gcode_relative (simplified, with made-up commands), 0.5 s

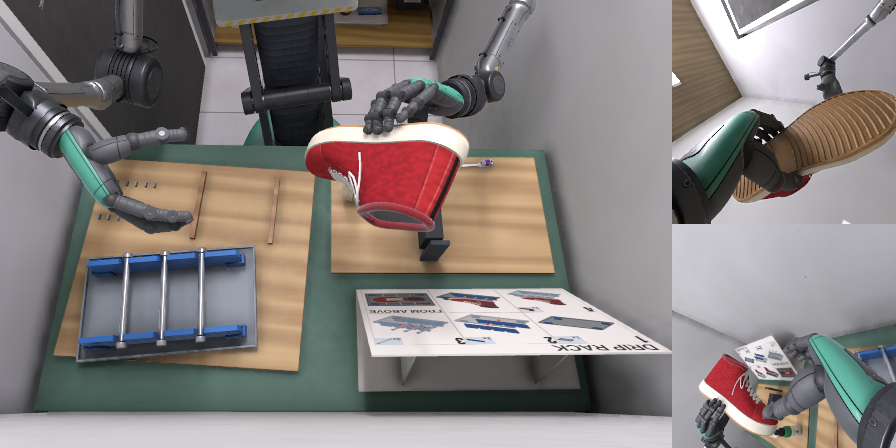R 488 -191 391, 3 98 -21, 95 -9 -29, 90, tips 15 -5 124, 21 99 125, 4 99 125, -12 100 122, -27 98 106. L 464 93 346, 78 -62 -6, 37 55 -74, 66, tips 16 -6 125, 21 -87 126, 4 -86 125, -12 -86 122, -27 -88 110. Base. Camera 782 -60 911, -35 9 -93, 19 98 3

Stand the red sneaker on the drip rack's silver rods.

T1 G91 G1 X-0.8 Y9.8 Z-9.9 A1.1 B-0.4 C6.3 S89.7
T2 G91 G1 X-4.9 Y-51.4 Z-12.7 A1.7 B-15.4 C-14.4 S50.7
T2 M100 (index) -0.5 -1.4 0.3
